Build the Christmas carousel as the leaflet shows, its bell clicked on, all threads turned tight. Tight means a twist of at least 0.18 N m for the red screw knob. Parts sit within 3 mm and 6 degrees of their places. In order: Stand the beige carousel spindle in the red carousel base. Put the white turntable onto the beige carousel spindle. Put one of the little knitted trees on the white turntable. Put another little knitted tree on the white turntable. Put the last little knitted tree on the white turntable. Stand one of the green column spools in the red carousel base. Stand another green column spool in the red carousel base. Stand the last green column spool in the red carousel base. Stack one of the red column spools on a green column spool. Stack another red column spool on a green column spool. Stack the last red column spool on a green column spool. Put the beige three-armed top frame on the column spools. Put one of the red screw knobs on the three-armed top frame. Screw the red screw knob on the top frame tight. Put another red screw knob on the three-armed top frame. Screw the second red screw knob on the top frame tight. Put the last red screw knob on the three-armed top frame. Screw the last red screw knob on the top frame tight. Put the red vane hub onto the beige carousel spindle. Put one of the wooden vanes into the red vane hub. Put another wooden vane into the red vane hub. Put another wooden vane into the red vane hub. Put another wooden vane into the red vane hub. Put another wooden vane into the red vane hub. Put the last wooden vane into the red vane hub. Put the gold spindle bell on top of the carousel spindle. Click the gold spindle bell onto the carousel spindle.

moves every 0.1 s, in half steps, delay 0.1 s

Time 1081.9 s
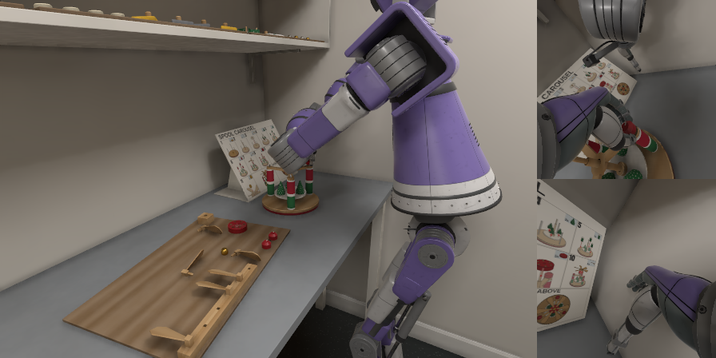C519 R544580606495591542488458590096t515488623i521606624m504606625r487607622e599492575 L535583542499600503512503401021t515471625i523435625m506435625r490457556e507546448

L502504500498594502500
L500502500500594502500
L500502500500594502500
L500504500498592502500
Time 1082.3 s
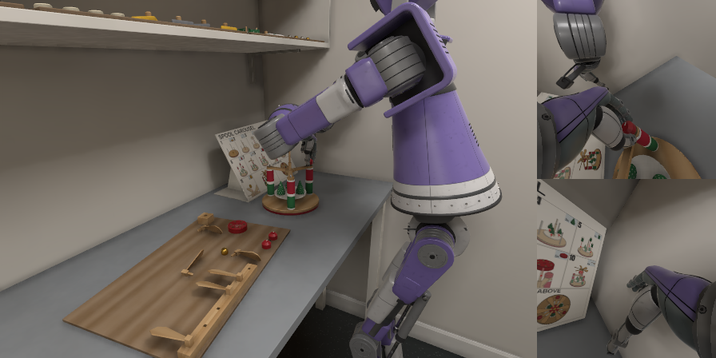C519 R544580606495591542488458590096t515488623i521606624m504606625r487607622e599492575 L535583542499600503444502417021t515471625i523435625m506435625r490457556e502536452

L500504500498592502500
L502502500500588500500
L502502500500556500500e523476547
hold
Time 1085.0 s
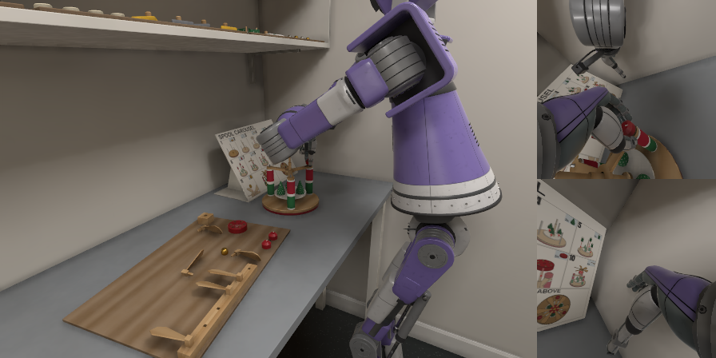C519 R544580606495591542488458590096t515488623i521606624m504606625r487607622e599492575 L535584542500600503516503401030t515476624i524431625m506430625r490460566e508546450

L500500500500400498500
L500500500500402498500e556512557
L502502500500434500500e529492546
L500502500498476502500
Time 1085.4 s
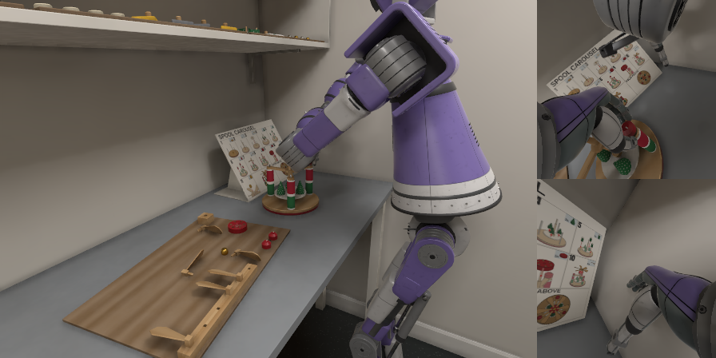C519 R544580606495591542488458590096t515488623i521606624m504606625r487607622e599492575 L535583543501600504576502435030t515476624i524431625m506430625r490460566e518549459

hold
L500500498498500500500
Lt500499500i500502500m500502500
L500500500500502500500t500496500i500505500m500505500
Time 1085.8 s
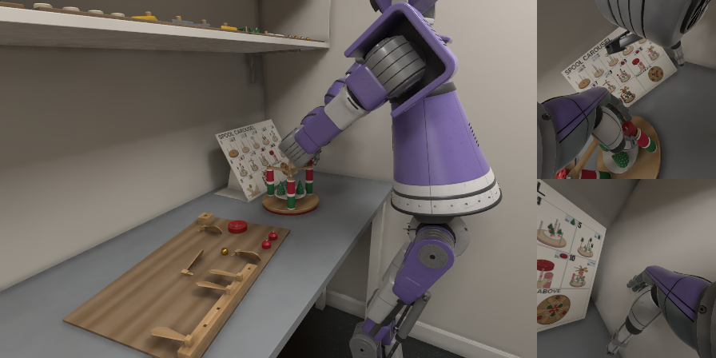C519 R544580606495591542488458590096t515488623i521606624m504606625r487607622e599492575 L535584542500600504580502440030t515476624i524431625m506430625r490460566e518549460

L500500500500508500500e488490499
L500500500498512500500t499499500i500501500m500501500e482486495
L500500500500518500500t500491498i499504499m500504498r500500499
L500502500500548502500t501480494i499509497m499509496r500500497
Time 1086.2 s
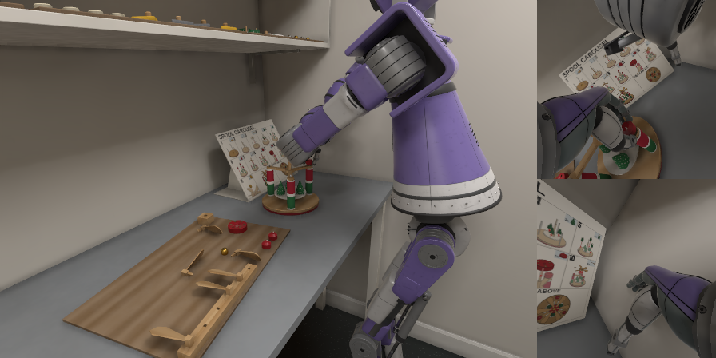C519 R544580606495591542488458590096t515488623i521606624m504606625r487607622e599492575 L535583543500600503575502434025t515473624i524434625m506434625r490460566e516547459

L500502500498582502500t502474491i498513496m499512495
L498500498498600502500t502477492r500500497e433460452
L498500498500606502500r500500497
L500500500500600502500t501479493
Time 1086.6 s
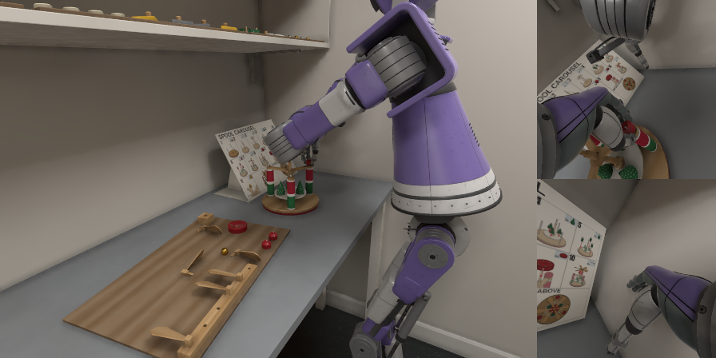C519 R544580606495591542488458590096t515488623i521606624m504606625r487607622e599492575 L535584542499600502523502403020t516470624i523435625m505435624r490460562e503540450

L500500500500596502500t500481494i499511497m500510497r500500497
L500500500500594500500t500482494i499510497m500509497r500499497
L498500500500590500500t500484495i499509498m501508498
L498500500500588502500t500486496i499508498m501507498r500499497
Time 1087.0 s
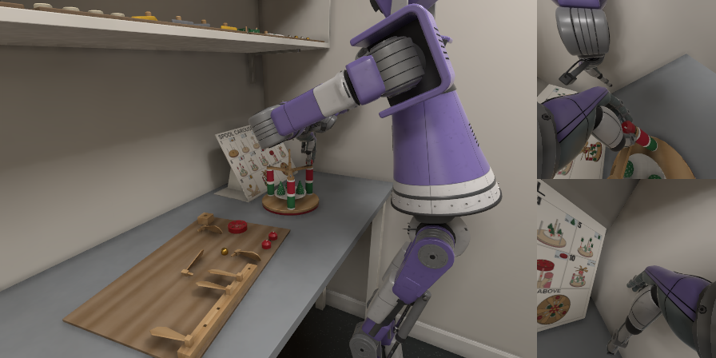C519 R544580606495591542488458590096t515488623i521606624m504606625r487607622e599492575 L535584542499600502454502411020t516470624i523436625m505435625r490459559e498530451

L500500502500590502500t499487496i499507498r500499498
L500500502500590502500t499490497i499506498m500506498
L502500500500560500500t499490497i499505498m500505498r500499499
L502500500500522500500t499490498i499504499
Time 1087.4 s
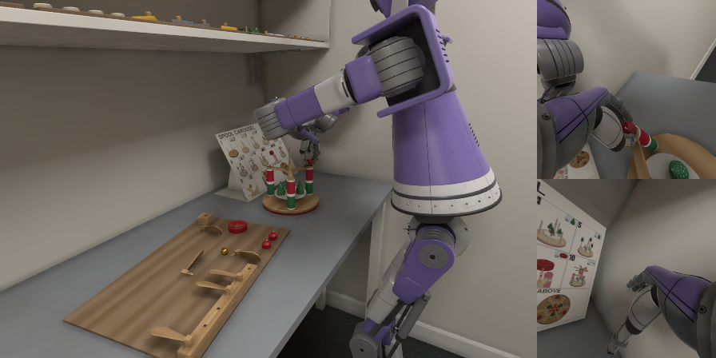C519 R544580606495591542488458590096t515488623i521606624m504606625r487607622e599492575 L535584542500600503410501457021t516472624i523436625m506435625r490458556e504529462

Lt499488497i500505499
Lt500485496m500505498
Lt500488497m500504499
L500500500500492500500t500496499i499501499m500502499
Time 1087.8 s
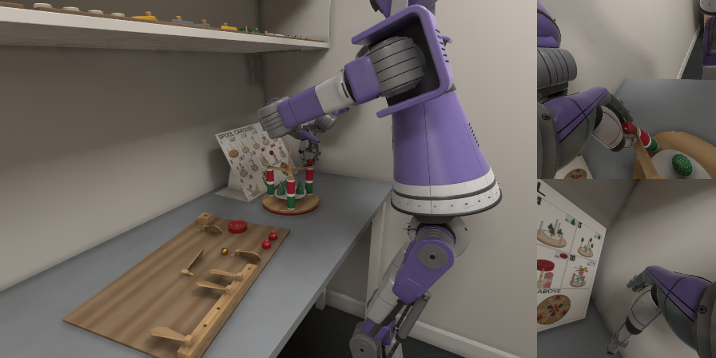C519 R544580606495591542488458590096t515488623i521606624m504606625r487607622e599492575 L535584542500600503408501461021t515472624i524436625m506435625r490457556e505529462

L500500500500480500500t500501500i499499500m500499500
L500500500500452500500t500502500i499498500m500499500
L500500500500424498500t501502500i500498500m500498500
L500500500500414498500t501502500i500497500m500498500
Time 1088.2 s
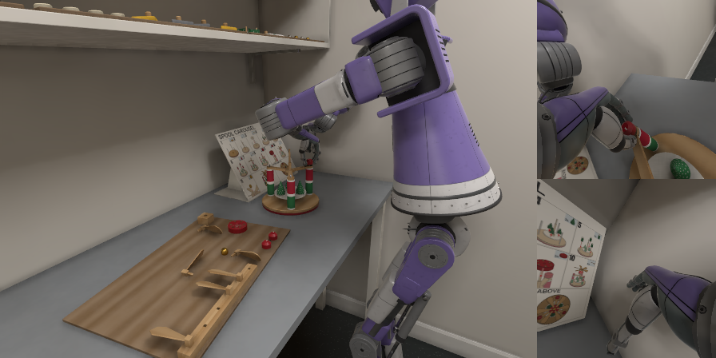C519 R544580606495591542488458590096t515488623i521606624m504606625r487607622e599492575 L535584542499600503421501438025t515474624i523434625m506434625r490457556e500530455

L500500498502412498500
L502500500502414496500t500501500
L502500500502410496500m500499500r500501502e515540485
L500498502502404496500
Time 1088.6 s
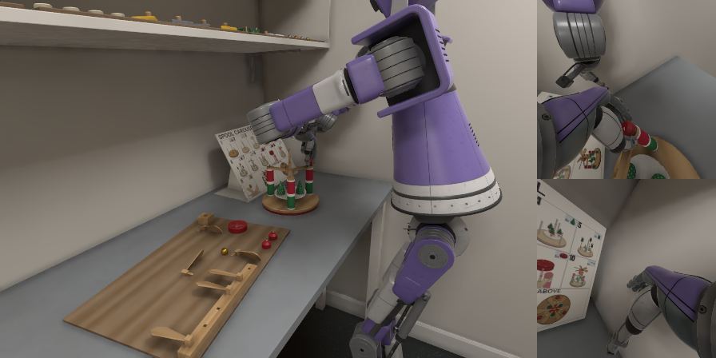C519 R544580606495591542488458590096t515488623i521606624m504606625r487607622e599492575 L535584542499600502476502403029t516475624i523432625m506432625r490457556e499534449

L498498502502400496500r500501503
L500500502500396498500r500501504
L500500502500394498500t499500500i500499500r500501505e563538552
L500500500500398498500r500501505e562520560
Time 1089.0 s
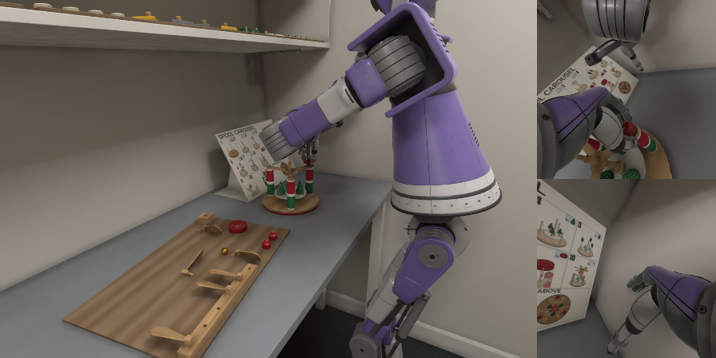C519 R544580606495591542488458590096t515488623i521606624m504606625r487607622e599492575 L535583542501600503550503413029t516476624i523432625m506431625r490459560e510544455

L500500498498432500500m500499500r500501504
Lr500500503
Lr500500502
hold
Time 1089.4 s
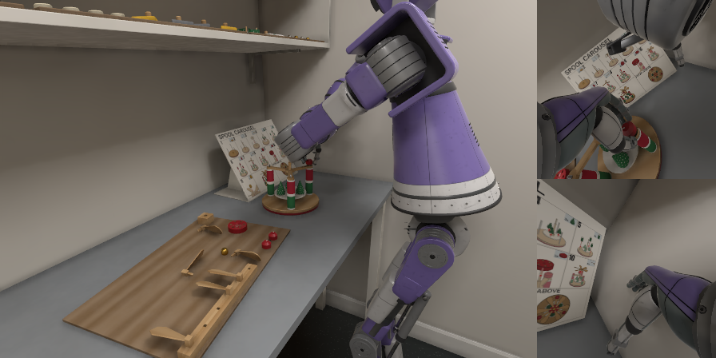C519 R544580606495591542488458590096t515488623i521606624m504606625r487607622e599492575 L535583542500600503580502439030t515476624i523431625m506430625r490460565e516545461

L500500500500500500500t500498500i500501500m500502500
L502500502500502500500t500495500i500504500m500505500e492490503
L500502500500508500500e486484501
L498500500500512500500i500504500e484488495
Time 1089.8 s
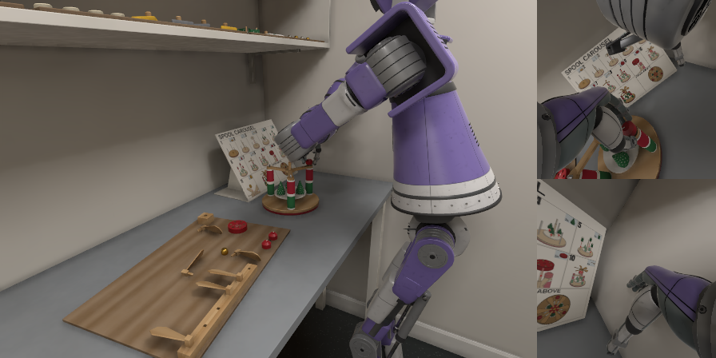C519 R544580606495591542488458590096t515488623i521606624m504606625r487607622e599492575 L535583543500600503579502438025t515473624i523433625m506433625r490460566e514544461

L500500498500520500500t501490497i500503499m500504498r500500499
L500502500498550502500t502478493i499508498m499509496r500500497
L500500500498584502500t502475491i498510496m499511495
L500500500500600502500t501478492r500500497e437458452
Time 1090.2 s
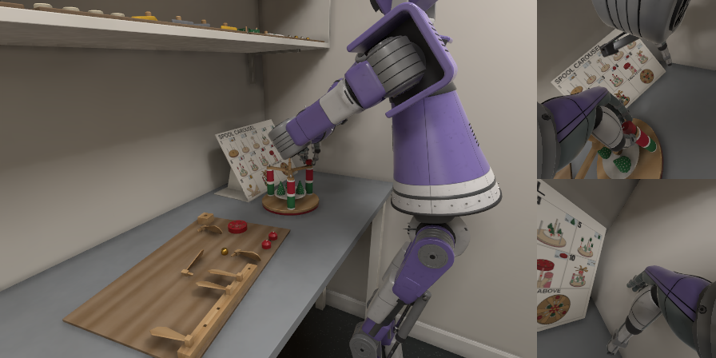C519 R544580606495591542488458590096t515488623i521606624m504606625r487607622e599492575 L535584542499600502557502418021t516470624i524435625m506435625r490460564e507540455

L500500500500602502500i499511497m500511496r500500497
L500500500500600502500t501479493
L500500500500594502500r500500497
L500500500500586500500t501480493i498510497m500510496r500499497
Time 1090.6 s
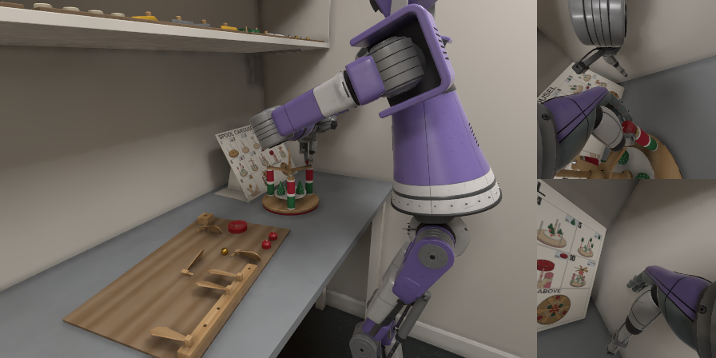C519 R544580606495591542488458590096t515488623i521606624m504606625r487607622e599492575 L535584542499600502485502401020t516470624i524435625m506435625r490460561e497529450

L500500500500580500500t500483495i498509498m500509497
L500500502500576502500t500486496i499507498m500508498r500499498
L502498502500548500500t500487496m500507498r500499498
Lt500487496i499506498m500506498
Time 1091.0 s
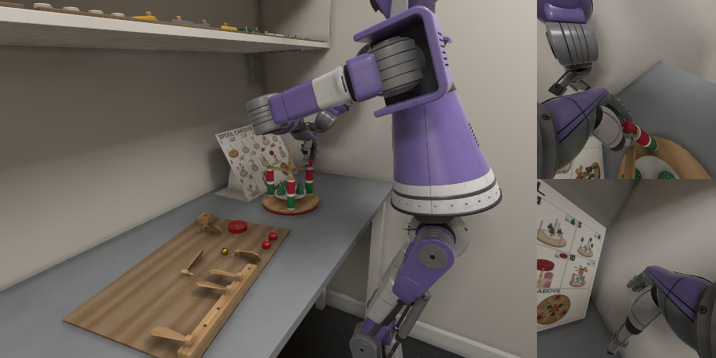C519 R544580606495591542488458590096t515488623i521606624m504606625r487607622e599492575 L535583542499600503434502425021t516471624i523435625m506435625r490458557e498525454

L502500500500502500500t499488497i499504499m500505498r500499499
Lr500499499
Lt499491498i500503499m500503499
L500500500500490500500t500497500i500501500m500501500
